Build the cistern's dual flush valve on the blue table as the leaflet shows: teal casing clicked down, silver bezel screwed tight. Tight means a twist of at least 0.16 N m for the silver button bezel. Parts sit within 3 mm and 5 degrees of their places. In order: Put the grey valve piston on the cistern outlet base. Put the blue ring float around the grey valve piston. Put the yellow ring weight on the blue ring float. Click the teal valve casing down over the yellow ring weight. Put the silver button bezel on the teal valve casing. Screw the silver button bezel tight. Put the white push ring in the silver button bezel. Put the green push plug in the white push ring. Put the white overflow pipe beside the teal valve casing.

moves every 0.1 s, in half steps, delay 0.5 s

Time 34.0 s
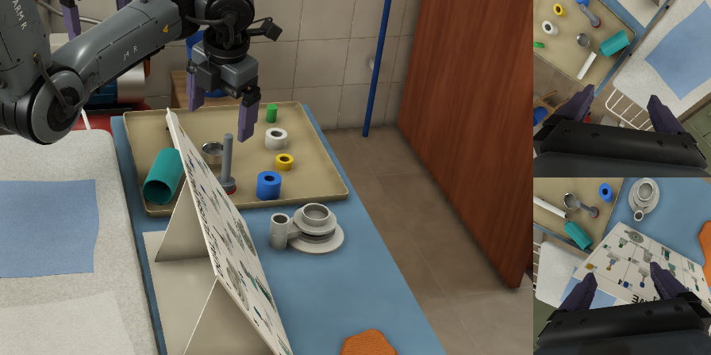C535 R496683551499599514578510438094e441635480 L440678608510600499426507433094e359628567

hold
R505498497500502500500
R513494491500504500500
R527488479500508500500
R541482469500512500500
R558478457500518500500
R569472449500522500500
R568472450500522500500
R559476456500518500500
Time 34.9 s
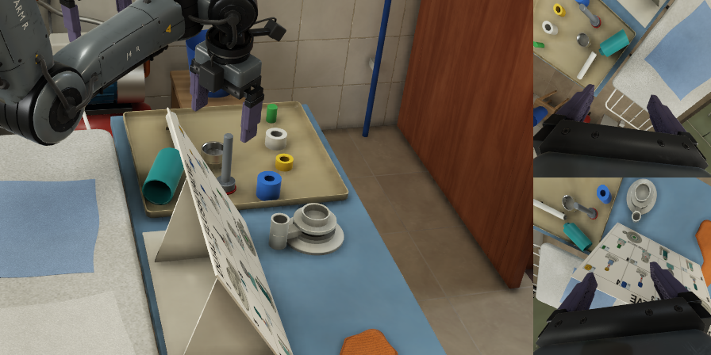C535 R499682548499599514575510435094e443635479 L440678608510600499426507433094e359628567

R545482466500514500500
R530488477500510500500
R515494490
R505498497
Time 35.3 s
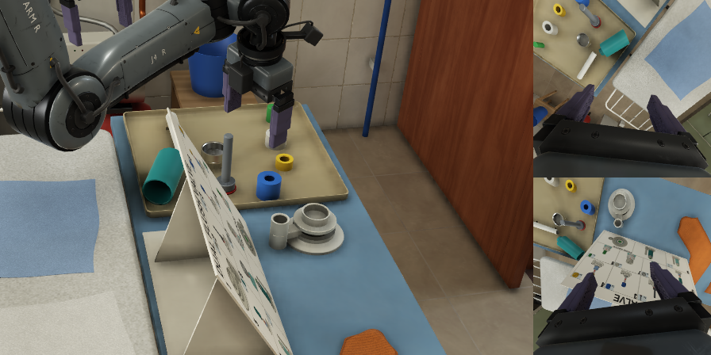C535 R513676538501599514565510425094e450634476 L440678608510600499426507433094e359628567

hold
hold
hold
B499501497
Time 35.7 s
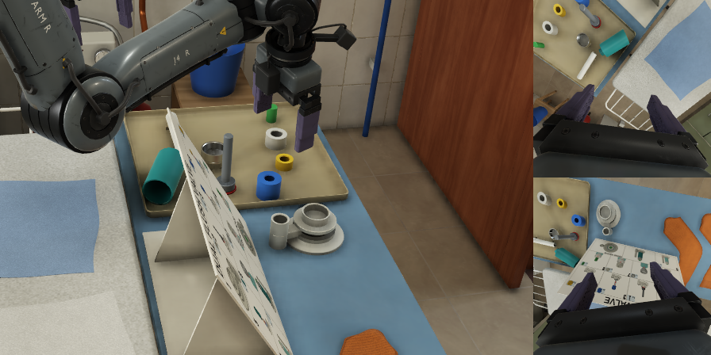C535 R520673533502599515559510420094e454633474 L440678608510600499426507433094e359628567

B497504489
B493509479
B490514468
B487518459
B484521450
B482524442
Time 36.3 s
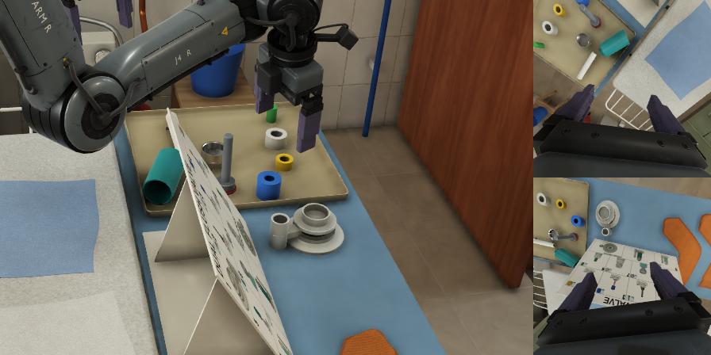C535 R520673532503599514558510419094e453633474 L441678608510600499425507434094e359628568

B481527435
B479530429
B478532425
B477533423
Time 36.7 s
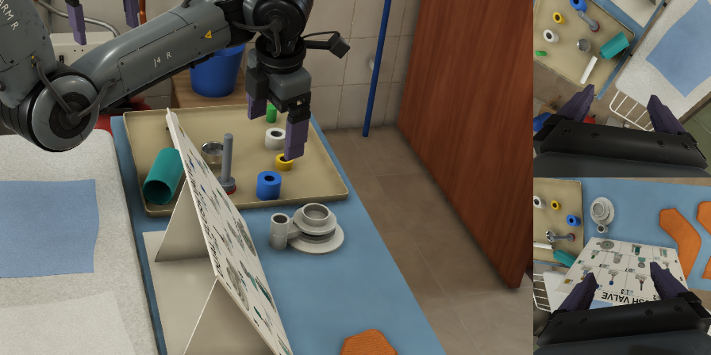C535 R513673524504599514548510413094e440633475 L444678609510600498418507443094e359628580

B477533422
B477533423
B478532424
B479531428
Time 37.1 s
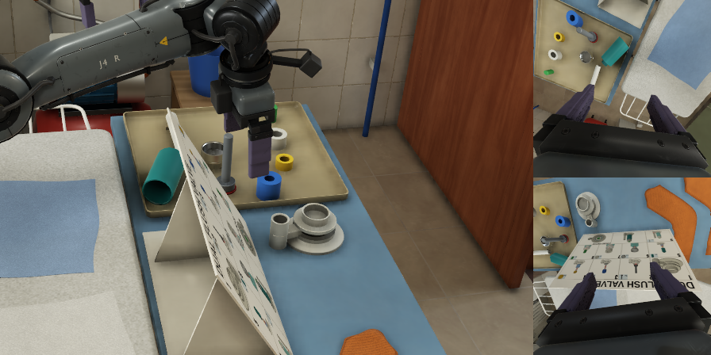C535 R500673511507599513528510405094e419633478 L451678609509600496408507462094e361628599

B480529432
B481526438
B483523445
B486519454
